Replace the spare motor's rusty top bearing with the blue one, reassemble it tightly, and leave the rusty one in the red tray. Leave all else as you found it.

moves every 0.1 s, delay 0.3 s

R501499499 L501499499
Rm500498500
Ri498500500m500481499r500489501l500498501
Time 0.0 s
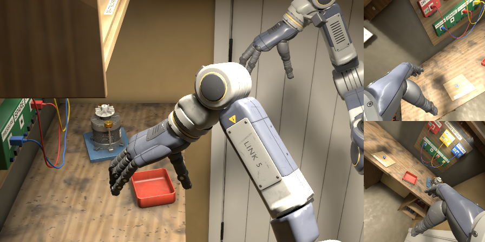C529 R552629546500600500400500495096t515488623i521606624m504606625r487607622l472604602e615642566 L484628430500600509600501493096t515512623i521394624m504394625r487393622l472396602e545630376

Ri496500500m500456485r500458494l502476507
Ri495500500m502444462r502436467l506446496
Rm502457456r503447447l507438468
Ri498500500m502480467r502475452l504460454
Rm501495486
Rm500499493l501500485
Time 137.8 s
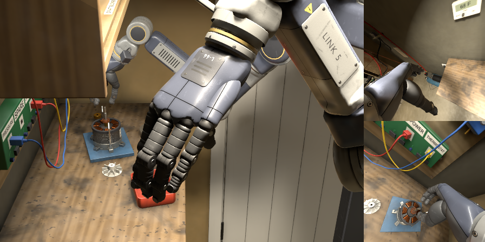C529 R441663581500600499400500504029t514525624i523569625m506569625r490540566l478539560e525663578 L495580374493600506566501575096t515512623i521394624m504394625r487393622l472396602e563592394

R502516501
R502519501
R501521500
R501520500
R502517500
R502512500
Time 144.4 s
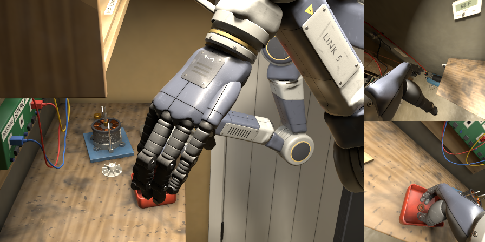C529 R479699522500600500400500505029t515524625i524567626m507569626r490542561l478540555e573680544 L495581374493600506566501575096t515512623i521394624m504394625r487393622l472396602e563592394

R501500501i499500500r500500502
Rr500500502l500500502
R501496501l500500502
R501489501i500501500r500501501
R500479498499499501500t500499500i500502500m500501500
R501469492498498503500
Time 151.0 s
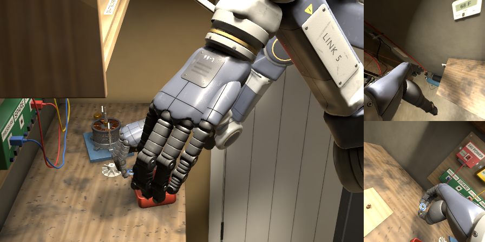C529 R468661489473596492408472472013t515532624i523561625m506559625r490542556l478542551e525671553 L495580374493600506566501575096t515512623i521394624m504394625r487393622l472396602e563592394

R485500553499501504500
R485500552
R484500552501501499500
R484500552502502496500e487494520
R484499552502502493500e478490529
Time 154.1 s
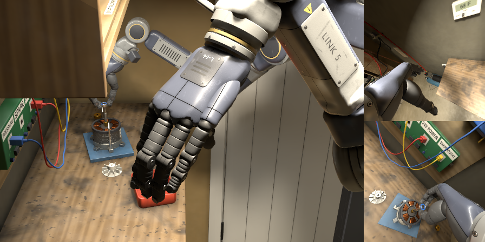C529 R441666582500600500403500477013t514532624i523561625m506559625r490543556l478542551e528659587 L495580374493600506566501575096t515512623i521394624m504394625r487393622l472396602e563592394

R501508500
R502510500
R502511500
R501510500
R501509500
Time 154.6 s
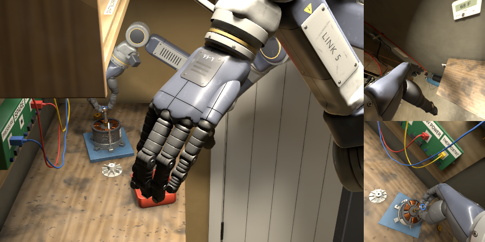C529 R441670582500600500403500477013t514532624i523561625m506559625r490543556l478542551e530661586 L495580374493600506566501575096t515512623i521394624m504394625r487393622l472396602e563592394

R501510500t503519493i498489496
R501512500
R502512500
R502510500
R501505500
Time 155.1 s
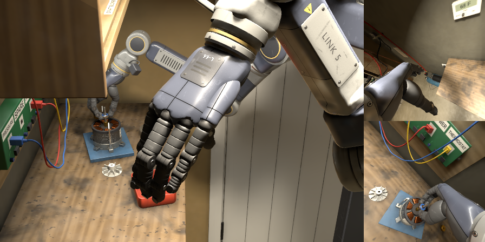C529 R441676582500600500403500477013t514532624i523561625m506559625r490543556l478542551e532663584 L495580374493600506566501575096t515512623i521394624m504394625r487393622l472396602e563592394

hold
R501500499
hold
hold
hold
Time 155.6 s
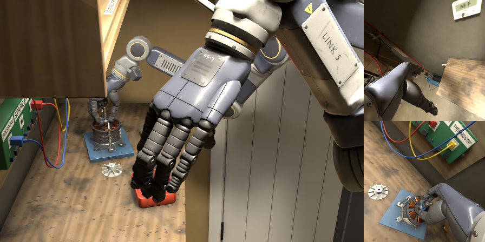C529 R441679582500600500403500477013t514532624i523561625m506559625r490543556l478542551e533664583 L495580374493600506566501575096t515512623i521394624m504394625r487393622l472396602e563592394

Rt501510497i499494498m500495498
R501499500t500501500i500499500m500499500
Rt500499500i500502500m500502500
Rt500498500i500503500m500503500
Rt500497500i500504500m500504500
Rt500495500i500506500m500508500r500499502l500499501
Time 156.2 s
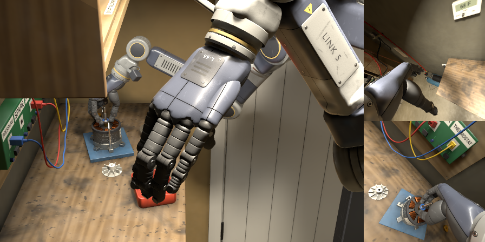C529 R441679582500600500403500477016t514530624i523561625m506560626r490543556l478542551e533664583 L495580374493600506566501575096t515512623i521394624m504394625r487393622l472396602e563592394

Rr500498505l501497503
Rt501498500r500499504l500499504
R502497500r500497504l501499503
R502491500m501500500r500498504l501499506
R501483500
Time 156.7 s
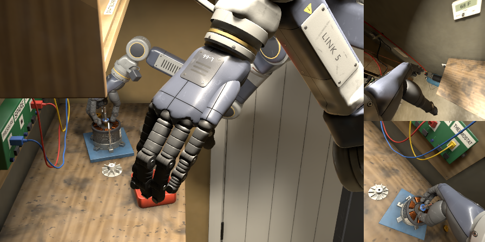C529 R441679582500600500403500477028t514525624i523568625m506568626r490542559l478540553e533664583 L495580374493600506566501575096t515512623i521394624m504394625r487393622l472396602e563592394

R501470500e489486511
R503460501t500495500i500505500m500504499r500500502
R515464508500503500500m500505500
R529475515500507500500m500504500
R540487522500509500500r500501501
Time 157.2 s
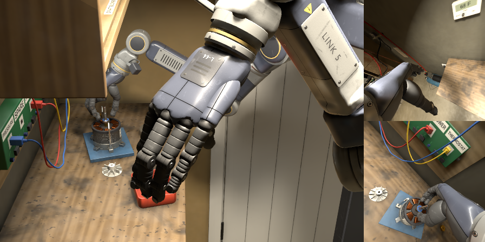C529 R441672581500600500403500477029t515525624i523569625m507569626r490540564l479539559e531662585 L495580374493600505566501575096t515512623i521394624m504394625r487393622l472396602e563592394

R544496524500510500500
R545504524500510500500e530515496
R544510523500510499500
R538522520500508499500
R530533516500506500500e522524467
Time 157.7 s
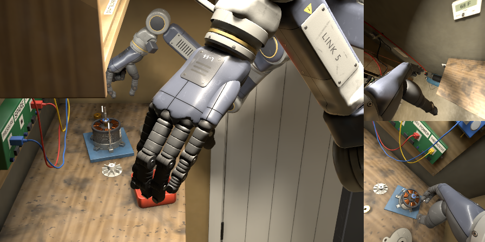C529 R457661590500600500401500490038t515520624i523573625m507573625r490540566l479539559e537663588 L495580374493600506566501575096t515512623i521394624m504394625r487393622l472396602e563592394

R519541510500504500500e513523458
R510542504500502499500e509518460
R504534501e505511472
R502522501e503506484
R501510501
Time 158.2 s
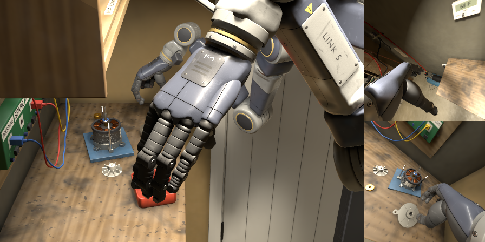C529 R475677600500600500400500504038t515520624i523573625m507573625r490540566l479539559e552676570 L495580374493600506566501575096t515512623i521394624m504394625r487393622l472396602e563592394

hold
hold
hold
R502506500
R502514500
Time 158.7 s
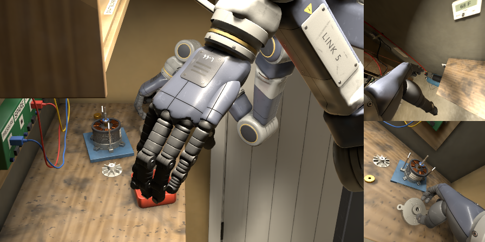C529 R475686600500600500400500504038t515520624i523573625m507573625r490540566l479539559e553677566 L495580374493600506566501575096t515512623i521394624m504394625r487393622l472396602e563592394

R502518500
R502517500t500504500i500496500m500496500
R502511500m500495500
R501505500t500504500i500496500m500495500
Rt500504500i500496500m500495500
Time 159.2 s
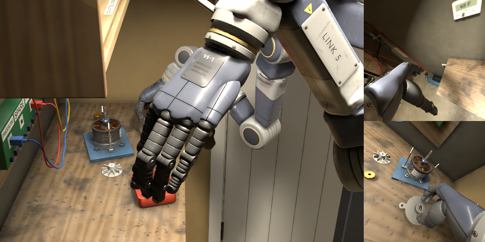C529 R476692600500600500400500504038t515520624i523573625m507573625r490540566l479539559e554678563 L495580374493600506566501575096t515512623i521394624m504394625r487393622l472396602e563592394

Ri500496500m500499500
Rt500503500i500496500
Rt500499500i501500500m500499499
Rt501510498i500496499m500493498r500500499l500501499
R501500500t502520494i499491497m499488496r500500497l500500498
Rt503528491i498487496m499486495l501500497
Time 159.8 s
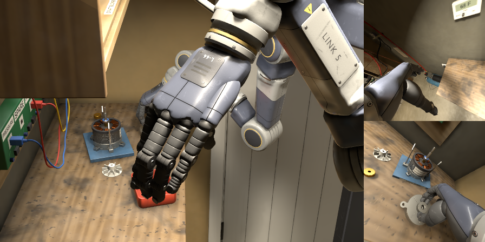C529 R476694600500600500400500504028t515525624i524567626m507568625r490540566l479539559e555679561 L495580374493600506566501575096t515512623i521394624m504394625r487393622l472396602e563592394

Rr500500497l501500497
R501498500i498487496m500486495r500500497
R501491500t502526491r500500497l500500498
R501481500r500500497l500500498
R501466501r500500497l500500498
R501453501
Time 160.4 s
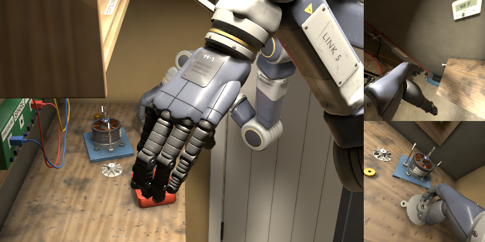C529 R476694600501600500400501504023t516527624i524566625m506566625r490540561l479539556e555679562 L495581374493600506566501575096t515512623i521394624m504394625r487393622l472396602e563592394

R501447500r500501498l500501498
R500446499e479483534
R496446497e477479535
R490451494r499501499l500501499
R476467486
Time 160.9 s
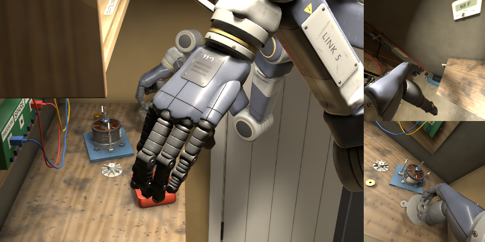C529 R476675600500600500400500504023t515527624i524566625m506566625r491540558l479539553e549675571 L495580374493600506566501575096t515512623i521394624m504394625r487393622l472396602e563592394

R462484478
R455494474r500501499l500501499
R454498474
R456499475500499501500
R460500476
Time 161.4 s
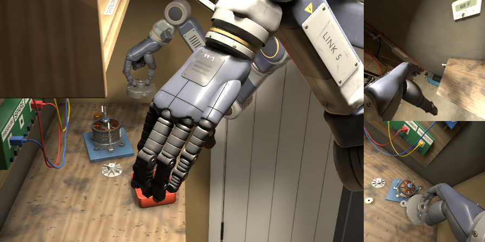C529 R462654593501600500400501504023t515527624i524566625m506566625r490542557l478541551e531663584 L495580374493600505566501575096t515512623i521394624m504394625r487393622l472396602e563592394

R473504484e487494497
R487509492
R497507498
hold
hold
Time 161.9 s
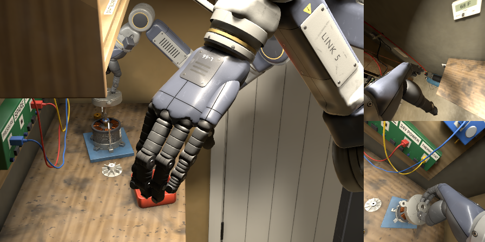C529 R442656582501600500400501503023t515527624i524566625m506566625r490542556l478542551e522659582 L495581374493600506566501575096t515512623i521394624m504394625r487393622l472396602e563592394

hold
R501503501500498500500
R500508502500496500500
R501515502500496500500
R502521501
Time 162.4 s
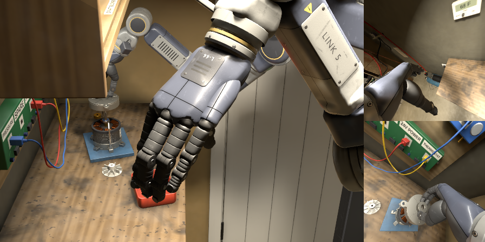C529 R441658581500600500400500503023t515527624i524566625m506566625r490542556l478542551e523660581 L495580374493600505566501575096t515512623i521394624m504394625r487393622l472396602e563592394

R502522499
R501517499
R501509499
hold
hold
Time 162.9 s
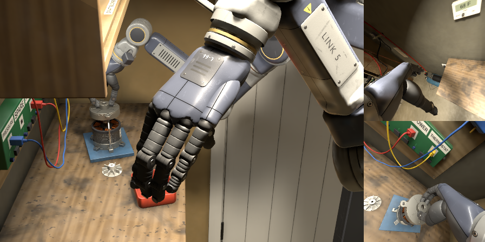C529 R441668582501600500400501498023t515527624i524566625m506566625r490542556l478542551e527664578 L495580374493600505566501575096t515512623i521394624m504394625r487393622l472396602e563592394

R502498500
hold
hold
R501499500
R501500500500501501500
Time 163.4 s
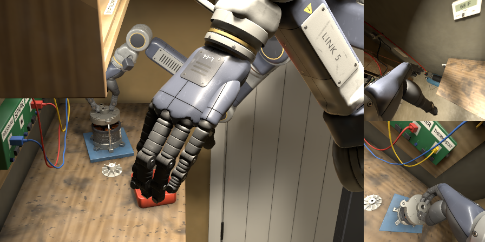C529 R441669582501600500400501498023t515527624i524566625m506566625r490542556l478542551e528665578 L495580374493600506566501575096t515512623i521394624m504394625r487393622l472396602e563592394

R502501500
R502503500
R501505500
R501505500
R501504500
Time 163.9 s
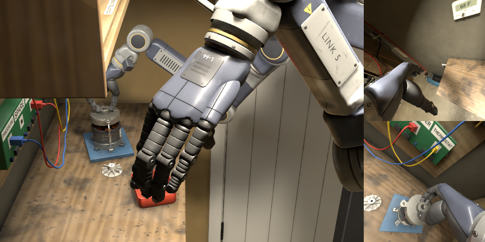C529 R441670582500600500400500499023t515527624i524565625m506566625r490542556l478542551e528665577 L495580374493600506566501575096t515512623i521394624m504394625r487393622l472396602e563592394

R501504500
R501504500
R501505500
R501503500
R502501500
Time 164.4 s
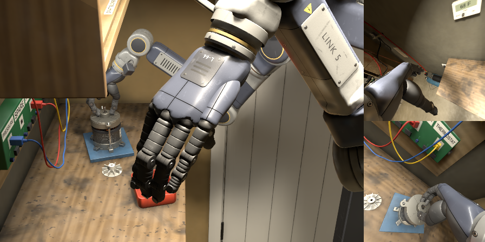C529 R441673582500600500400500499023t516527624i524565625m506566625r490542556l478542551e530667576 L495580374493600506566501575096t515512623i521394624m504394625r487393622l472396602e563592394

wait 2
R501500500
Rt500514496i499494498m500493497
Rt500501500i500500501m500499500
R501499500t500498500i500502500m500501500
Rt500497500i500503500m500503500
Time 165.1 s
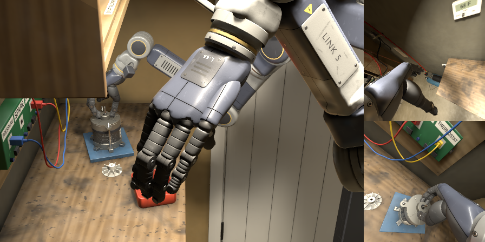C529 R441674582500600500400500499026t516526624i524567625m506567626r490542556l478542551e530667576 L495580374493600506566501575096t515512623i521394624m504394625r487393622l472396602e563592394

R501496500t500497500i500503500m500504500
R501489500t500495500i500506500m500506500r500499502l500499501
R501477502500501500500t500501500i500499500m500501500r500500503l500499503
R500464506500503500500i500498500m500498500r500499503l500499503
R496466514500508500500r500497504l501498506e483481514
R492482525500514500500i500499500r500499506e489485511
R491495533500517500500l500500503
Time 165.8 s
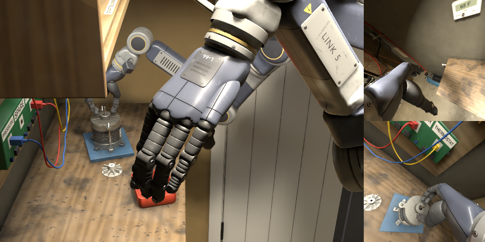C529 R441668583500600500400500500033t515523624i524570625m506572626r490542558l478541553e526663579 L495580374493600506566501575096t515512623i521394624m504394625r487393622l472396602e563592394

R490499534500518500500r500501503l500500502
R490500534500518500500r500500502l500500502
R490499534501518501500
R490499534501518500500
R490500534501518500500
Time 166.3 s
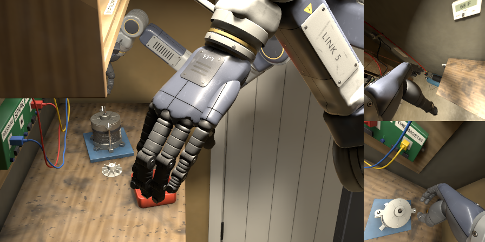C529 R437661596501600499403501525029t516525624i524568625m506569626r490541564l478540558e522658583 L495580374493600506566501575096t515512623i521394624m504394625r487393622l472396602e563592394

R490506534501519501500
R490515534500519501500
R491526530500516500500
R493538524501513500500e500500500
R496545517501510501500
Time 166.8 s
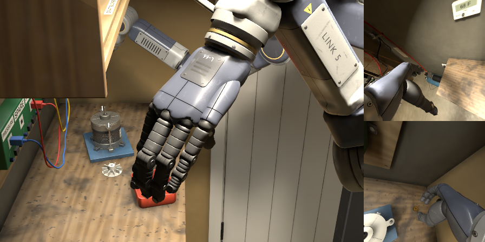C529 R430663617500600500419500559029t516525624i524568625m506569626r490540566l478539559e516651585 L495580374493600506566501575096t515512623i521394624m504394625r487393622l472396602e563592394

R499548510501506501500
R500542503
R501529500
R502516500
hold
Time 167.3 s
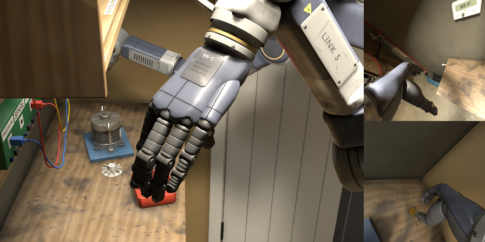C529 R427686627500600500432501573029t516525624i524568625m506569626r490540566l478539559e517654583 L495580375493600505566501575096t515512623i521394624m504394625r487393622l472396602e563592394

hold
hold
R502506498
R502512497
R502515498
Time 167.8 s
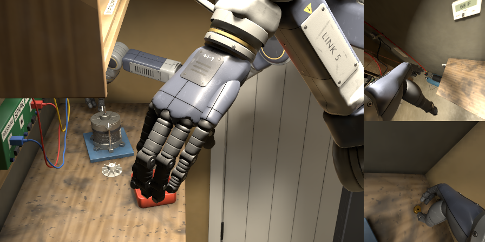C529 R427692627500600500432500573029t516525624i524568625m506569626r490540566l478539559e518655582 L495580374493600505566501575096t515512623i521394624m504394625r487393622l472396602e563592394

R502514499t499504500i500496500m500495500
R502510499i500495500m500494500
R501505500t500504500m500494500
Rt500504500i500495500m500494499
Rt500504500i500495500m500494499
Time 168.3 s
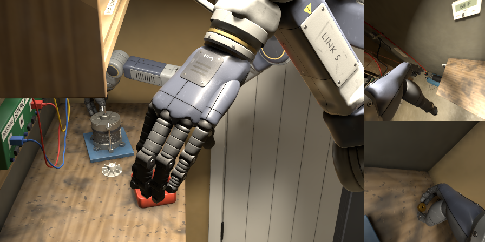C529 R427699627500600500432500573023t515527624i524565625m506565626r490540566l478539559e519657581 L495580374493600505566501575096t515512623i521394624m504394625r487393622l472396602e563592394

Rt500499500i500495500m500499500
Rt500504499i499499499m500498499
Rt501512496i499496498m499495497r500500498l501500498
Rt502520494i498494497m499492496r500500497
R502497499t502515495i499494498m500493497l501501497
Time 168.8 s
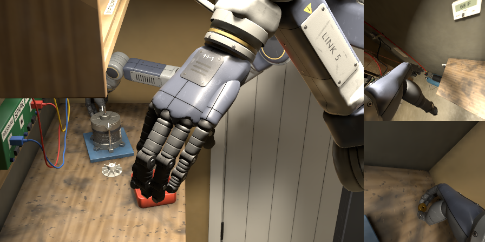C529 R427700627500600500432500573019t515527625i524560626m507562626r490540566l478539559e519657581 L495580374493600505566501575096t515512623i521394624m504394625r487393622l472396602e563592394

R502491499t501513496r500500497
R501481500r500500497l501500498
R501467500l500500498
R502454498500498500500r500500497l500500498
R503448495500495500500e495488510
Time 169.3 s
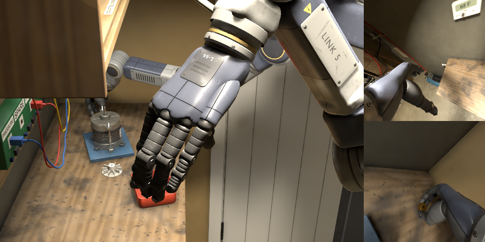C529 R427696627500600500432500573016t515530624i524561625m507561625r490540562l479540556e519656581 L495580374493600505566501575096t515512623i521394624m504394625r487393622l472396602e563592394

R504449492499491500500r500501497l500501498
R505457488499487500500t501515496i499493498m499492497l500501498
R506468484500484500500t501517495i499492498m499491497l500501498
R507482483500482500500t501519494i498491497m499490496r499501498l500501498
R506491483500481500500
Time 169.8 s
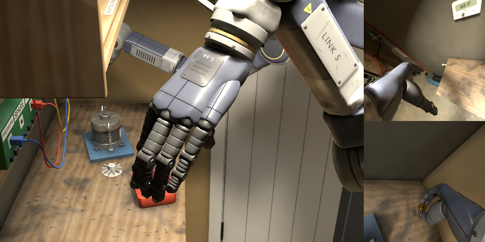C529 R428673624500600500425500566016t515530624i524561625m507561625r490541558l479541553e517652585 L495580374493600505566501575096t515512623i521394624m504394625r487393622l472396602e563592394

R506497483500481500500r499501499
R506498483500482500500t501515495i499493497m500492496r500502499
R507499484499482500500t501512497i499494498m500493497
R507499483499482500500
R507499483500482500500
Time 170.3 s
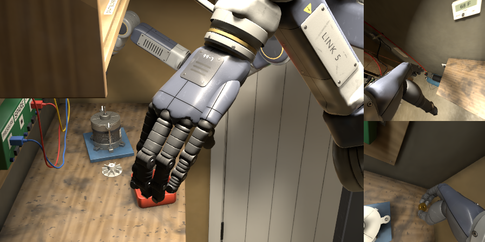C529 R431666614500600500406500534016t515531624i524561625m506561625r490542556l478542551e520654586 L495580374493600505566501575096t515512623i521394624m504394625r487393622l472396602e563592394

R506499484500482500500t501513496
R506499484499482500500
R507499483499482500500
R507499483500482500500
R507499484500482500500e501497504
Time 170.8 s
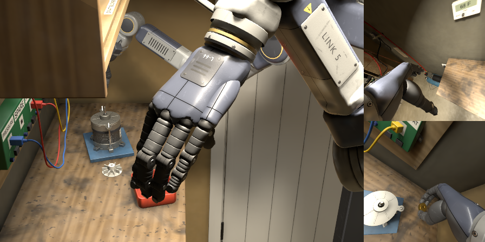C529 R433666605500600500400500500016t515530624i524561625m506561625r490543556l478542551e522655586 L495580374493600505566501575096t515512623i521394624m504394625r487393622l472396602e563592394

R506499484500482500500
R506500485500484500500t501514496
R504505489500489499500
R503510494499494500500
R502507498
